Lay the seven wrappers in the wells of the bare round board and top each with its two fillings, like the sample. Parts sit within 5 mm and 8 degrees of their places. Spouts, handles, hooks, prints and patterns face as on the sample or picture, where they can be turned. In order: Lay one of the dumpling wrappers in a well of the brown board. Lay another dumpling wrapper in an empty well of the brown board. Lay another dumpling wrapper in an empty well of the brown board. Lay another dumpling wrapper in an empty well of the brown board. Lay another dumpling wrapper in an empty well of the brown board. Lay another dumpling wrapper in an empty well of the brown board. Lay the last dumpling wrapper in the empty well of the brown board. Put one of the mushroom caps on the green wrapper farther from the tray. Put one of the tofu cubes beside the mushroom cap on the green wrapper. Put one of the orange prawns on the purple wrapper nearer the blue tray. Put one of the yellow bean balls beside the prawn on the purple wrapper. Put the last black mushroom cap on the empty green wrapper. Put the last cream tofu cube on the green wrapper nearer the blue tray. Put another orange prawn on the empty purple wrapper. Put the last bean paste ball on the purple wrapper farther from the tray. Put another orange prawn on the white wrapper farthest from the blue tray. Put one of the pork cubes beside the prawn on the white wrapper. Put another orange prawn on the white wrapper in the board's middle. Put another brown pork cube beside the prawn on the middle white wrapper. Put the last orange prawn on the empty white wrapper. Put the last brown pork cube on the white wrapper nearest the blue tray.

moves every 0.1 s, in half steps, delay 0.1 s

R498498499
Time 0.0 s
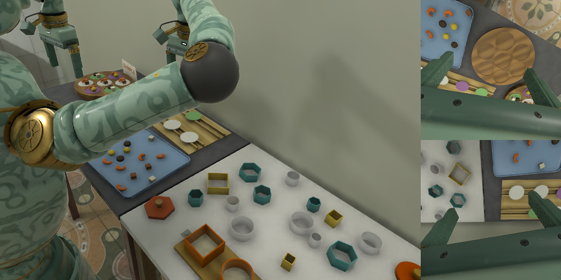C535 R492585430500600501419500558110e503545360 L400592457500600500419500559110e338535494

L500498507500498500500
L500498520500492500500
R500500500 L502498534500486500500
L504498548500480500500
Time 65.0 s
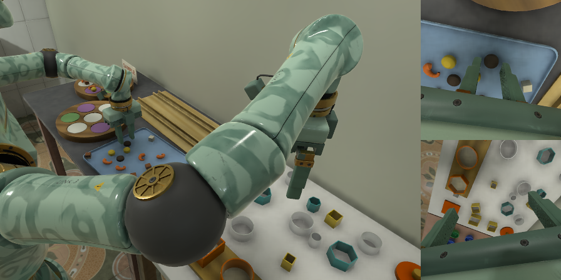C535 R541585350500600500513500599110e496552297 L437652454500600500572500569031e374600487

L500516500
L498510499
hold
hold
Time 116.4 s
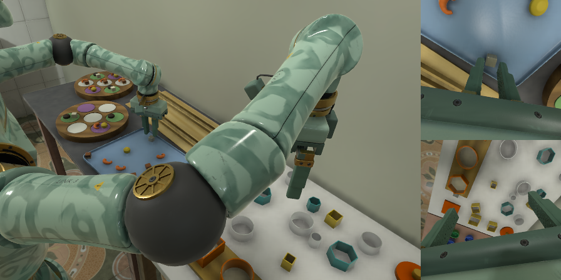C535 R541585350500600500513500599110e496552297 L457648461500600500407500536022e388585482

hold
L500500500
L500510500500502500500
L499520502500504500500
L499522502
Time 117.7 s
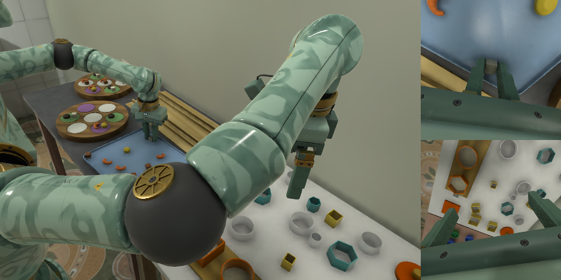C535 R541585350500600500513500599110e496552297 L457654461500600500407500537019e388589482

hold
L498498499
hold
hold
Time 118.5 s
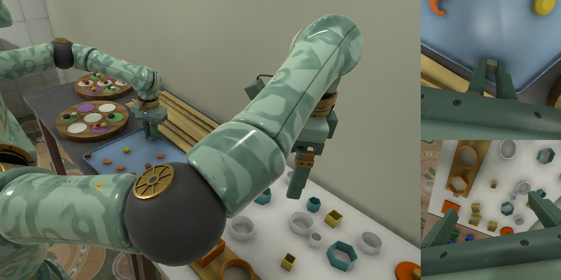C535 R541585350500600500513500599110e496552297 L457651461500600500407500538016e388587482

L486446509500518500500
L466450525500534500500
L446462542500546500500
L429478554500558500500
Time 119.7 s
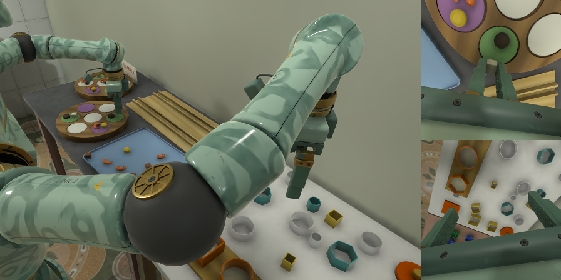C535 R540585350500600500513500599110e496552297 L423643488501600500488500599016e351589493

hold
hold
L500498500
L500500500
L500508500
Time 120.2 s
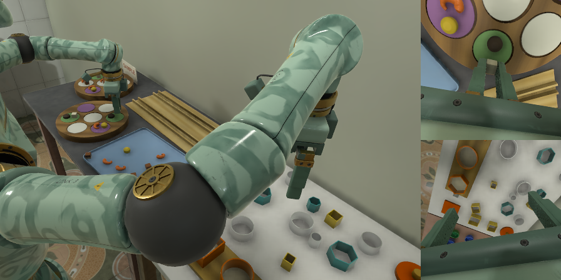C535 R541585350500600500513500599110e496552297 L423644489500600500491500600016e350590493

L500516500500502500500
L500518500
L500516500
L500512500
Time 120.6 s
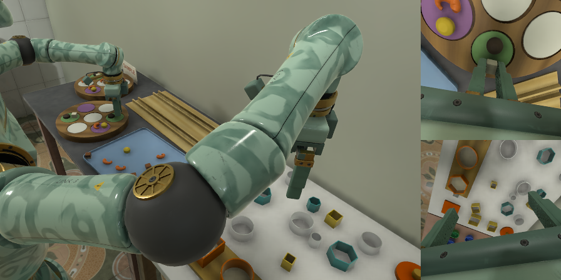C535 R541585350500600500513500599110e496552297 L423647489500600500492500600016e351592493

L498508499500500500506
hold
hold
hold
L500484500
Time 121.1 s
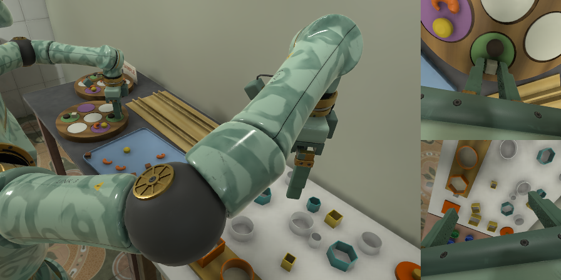C535 R541585350500600500513500599110e496552297 L423648489500600500492500600022e351592493

L502468497
L519466479500504500500
L536474459500510500515
L554486443500518500500
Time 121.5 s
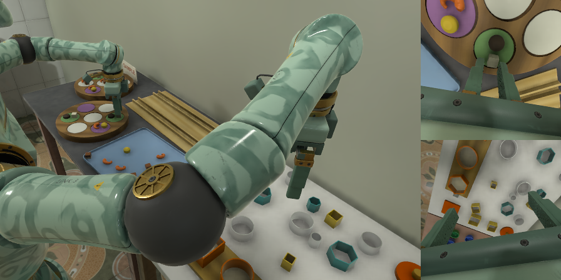C535 R540584350500600500513500599110e496552297 L425643486500600500494500600025e355589493

L562494432500526500500
L571498423500532500500e583508483
L576498417500534500500e592512475
L578500414498534499500
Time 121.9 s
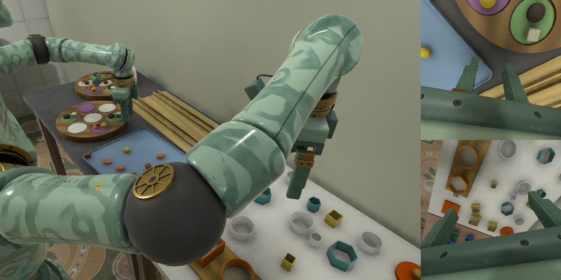C535 R541585350500600500513500599110e496552297 L439642471500600500514500599037e373590489

L577498415498536499500
L577500415500536500500
L576504417500536500500
L567514425500534497500
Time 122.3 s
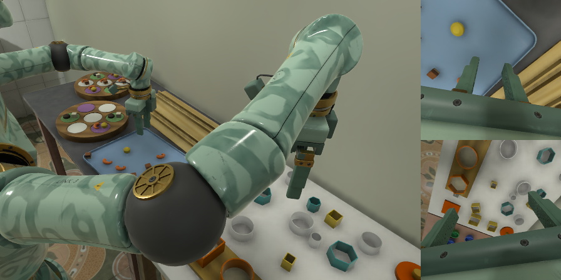C535 R541585350500600500513500599110e496552297 L456642452499600500540500592037e393591479

L554522438500530497500
L539526459501522498500
L524526475501514498500
L510516487
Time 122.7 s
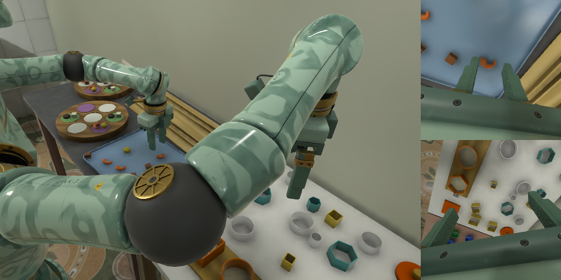C535 R541585350500600500513500599110e496552297 L467647441499600500557500582037e402596470

L502506497498502499500
hold
hold
L498510499
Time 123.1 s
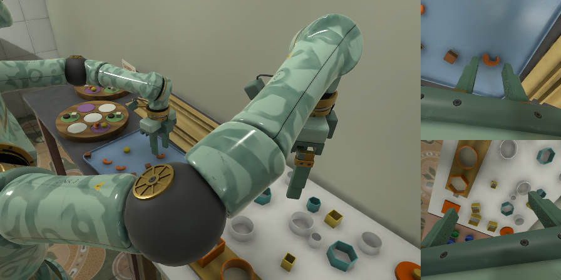C535 R541585350500600500513500599110e496552297 L468648440500600500559500581037e402596470

L498520499500502500500
L499524502e498524496
L499522502
L500518500
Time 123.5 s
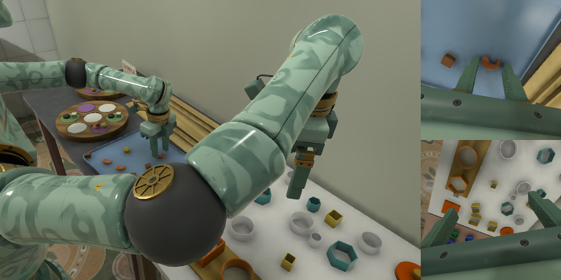C535 R541585350500600500513500599110e496552297 L468653440500600499559501580037e402601469

L498510499
L498504499
hold
hold
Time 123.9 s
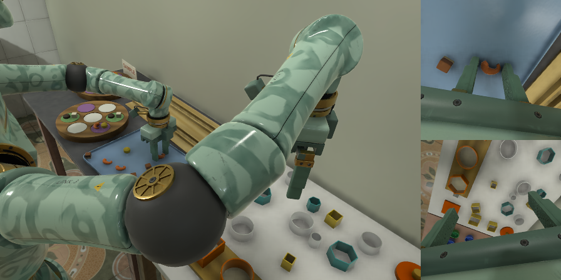C535 R541585350500600500513500599110e496552297 L468655440500600500559501580037e402602469

L500498500501500498497
L500498500501500498496
hold
L498500499500500500497
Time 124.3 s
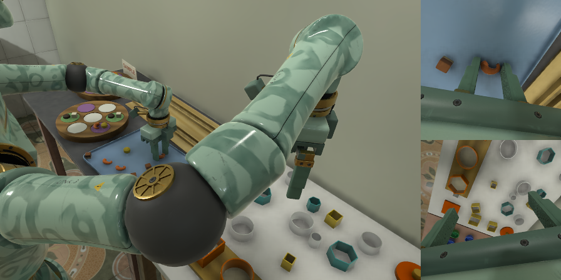C535 R541585350500600500513500599110e496552297 L468655440500600500559500580033e402602469

hold
hold
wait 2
L500500500500500500497
L500498500500500500496
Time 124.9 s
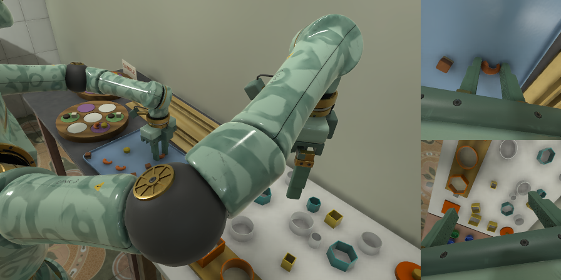C535 R541585350500600500513500599110e496552297 L468655440500600500559500580029e402602469

hold
hold
L498482499
L497464500500502500500
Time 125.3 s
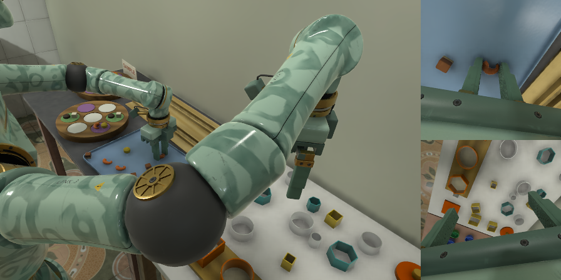C535 R541585350500600500513500599110e496552297 L468655440500600500559500580026e402601469

L490448507500510500500
L479442514500520500500
L455452533500534500500
L431468551499550502500
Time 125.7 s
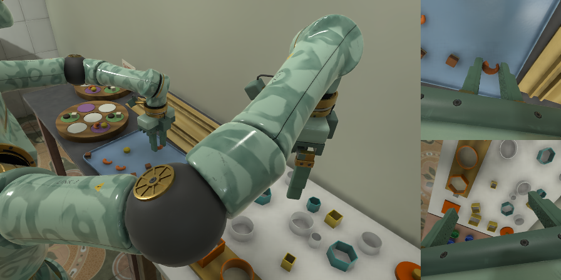C535 R541585350500600500513500599110e496552297 L465644442501600500568499574026e398595475

L413486565499562502500
L407496570500570500500e406526551
L404502570500574500500e400532542
L403502572500576503500e398528535
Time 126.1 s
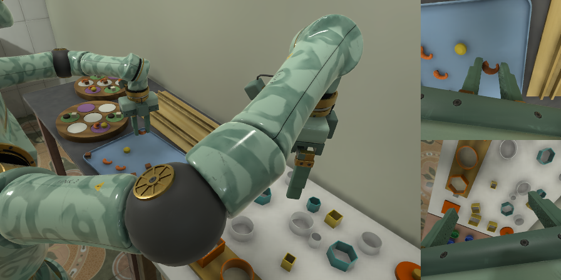C535 R541585350500600500513500599110e496552297 L447641456501600500594499535026e378599486

L403502572500576503500
L403502572500576500500
L403500572500576500500
L401500571502574501500
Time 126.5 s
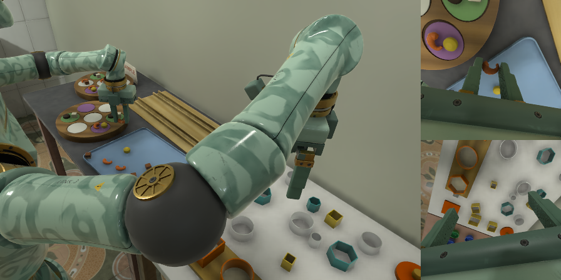C535 R541585350500600500513500599110e496552297 L426641472501600500598499479026e355603491

L401502571502574501500e398516495
L403502572500574503500e401516488
L403502572499576502500
L404504570500574500500
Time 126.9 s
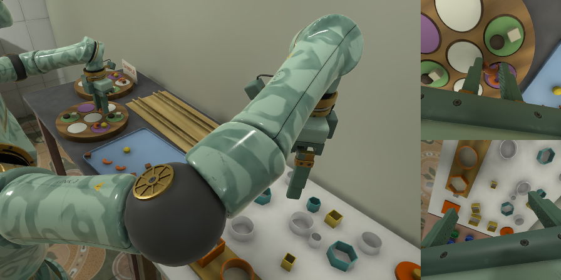C535 R541585350500600500513500599110e496552297 L406641487501600500572499430026e333606489

L413508562502568501500
L426510554502560501500
L444512540500546500500
L462514527500532500500
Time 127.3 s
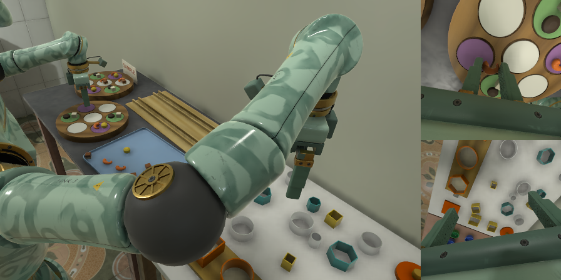C535 R541585350500600500513500599110e496552297 L389642500500600500532499405026e319606484

L479508514502516501500
hold
hold
L500500500
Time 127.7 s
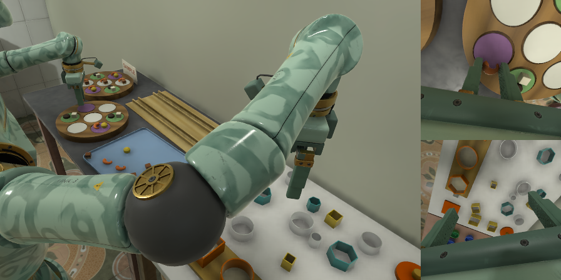C535 R541585350500600500513500599110e496552297 L385644503500600500521500402026e317606483

L500502500
L500510500500498500500
L502516501500496500500
L503518500
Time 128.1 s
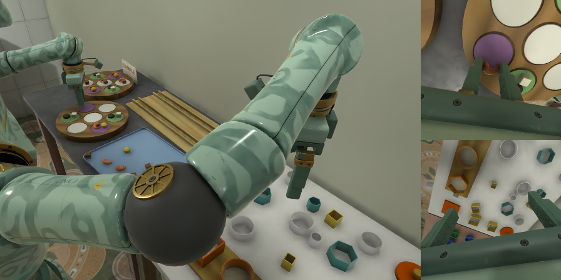C535 R541585350500600500513500599110e496552297 L385645503500600500522500403026e318607483

L501518498
L498514499e501516496
L498508499500500500511
L500504500
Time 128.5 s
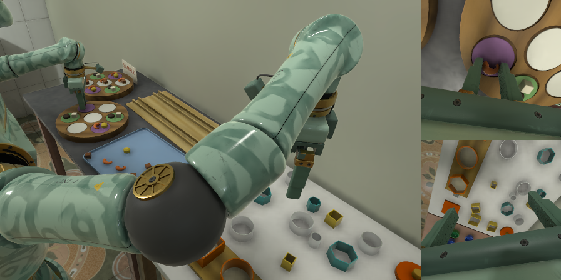C535 R541585350500600500513500599110e496552297 L385649503500600500523500403026e318610482

hold
hold
hold
hold
L498482499
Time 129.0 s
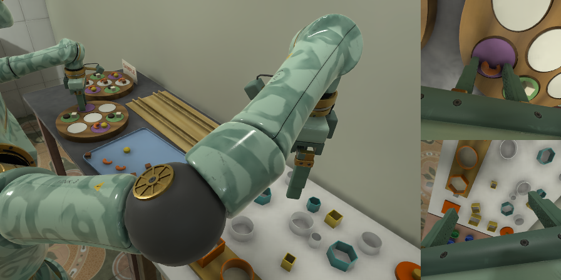C535 R541585350500600500513500599110e496552298 L385649503500600500523500403037e318610482

L502466497
L517464481
L535472461500500500492
L552482444
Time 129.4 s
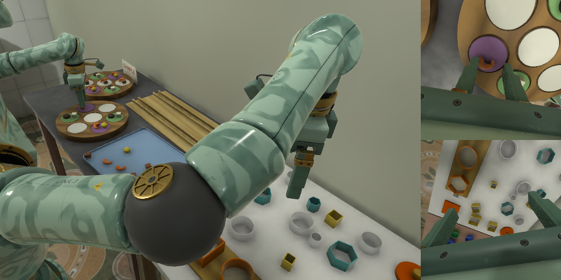C535 R540585350500600500513500599110e496552298 L389643499500600500523500403029e321607485

L565492431
L573498420
L577498415
L580498415
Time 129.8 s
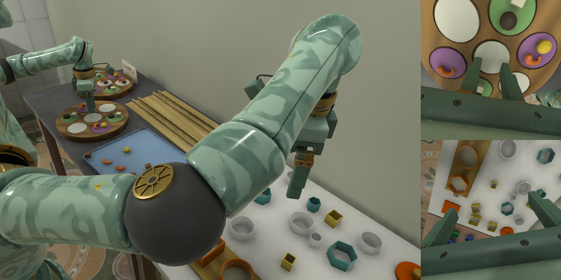C535 R541585350500600500513500599110e496552298 L404642482500600500523500403029e336608488

L580498415e596510505
L578498414498498499500e600508498
L578498414e602504492
L578500414500498500500e605502484
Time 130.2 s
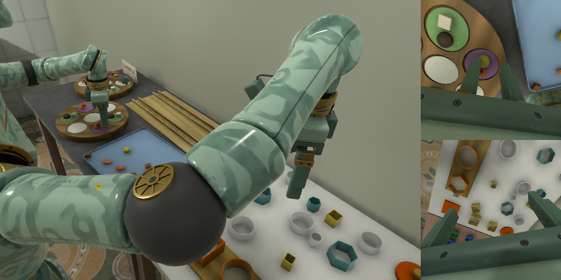C535 R541585350500600500513500599110e496552297 L421642464500600500524500403029e357609488

L577504415
L570514425
L557524438
L538528456
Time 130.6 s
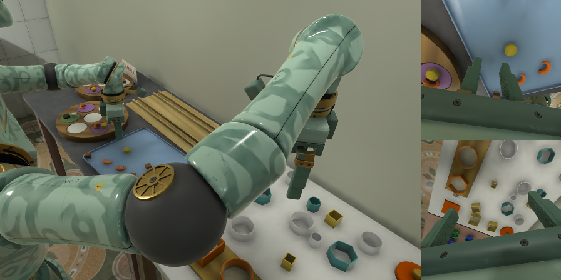C535 R541585350500600500513500599110e496552297 L436645448499600500525501403029e377611482

L523526473
L511516486
hold
hold
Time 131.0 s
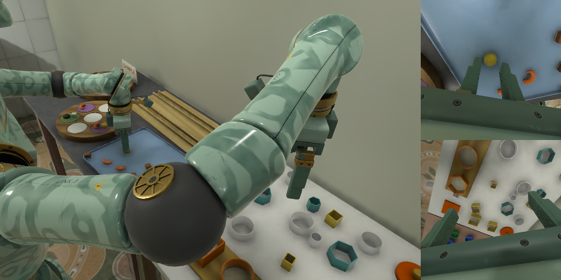C535 R541585350500600500513500599110e496552297 L439648444500600500525500403029e380614479

hold
L499508502
L500518503501502498500
L500522503
L499520502e494526491
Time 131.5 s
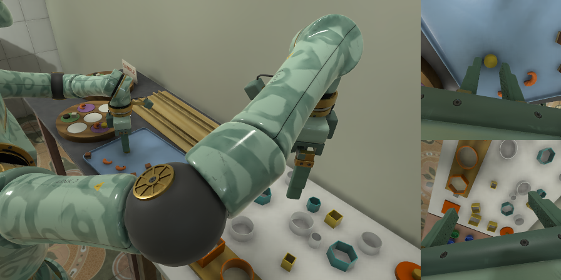C535 R541585350500600500513500599110e496552297 L440651444500600500524500403029e379617478

L498514499e496520492
L498508499
hold
hold
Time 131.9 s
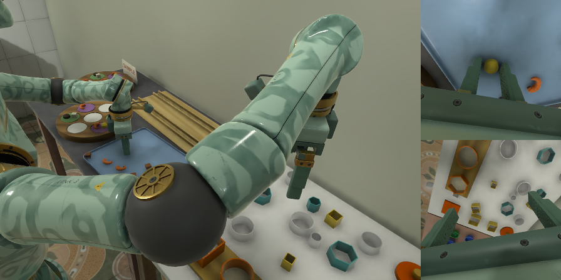C535 R541585350500600500513500599110e496552297 L439654444500600500524500403029e379620477

L500500500
L500500500500500500497
hold
L498498499500500500497
hold
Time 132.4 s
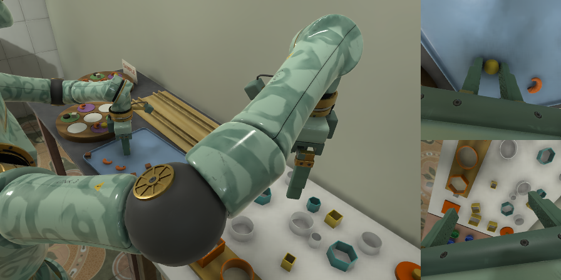C535 R541585350500600500513500599110e496552297 L439654444500600500524500403023e379620477

L500500500500500500497
L500500500
hold
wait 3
L498484499
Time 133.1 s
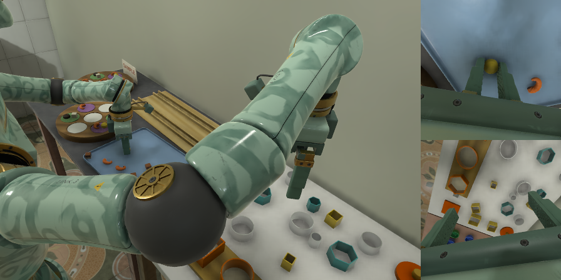C535 R541585350500600500513500599110e496552297 L440654444500600500524500403021e379620477

L497466500
L492448507
L485440516
L467450540
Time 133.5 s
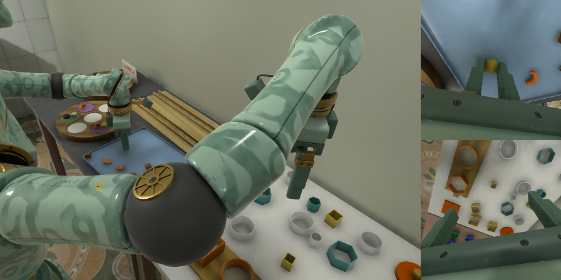C535 R541585350500600500513500599110e496552297 L438646445500600500524500403021e379611482

L447468563500498500500e433464539
L434484580
L429494587
L426500587499498502500
